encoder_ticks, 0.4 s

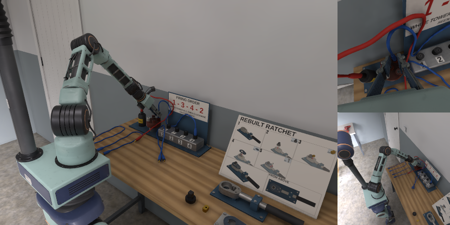R joints -47 51 -31 97 -28 2 67, 686 208 128, 66 -5 -75, -8 -100 0, 24. Torso joints 451. Base. Camera -338 -742 737, 70 59 -40, 65 -76 1
1510,2631,1700,3149,1724,2071,2810,24,451,0,0,2048

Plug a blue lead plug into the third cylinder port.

1506,2635,1696,3150,1726,2068,2812,24,451,0,0,2048
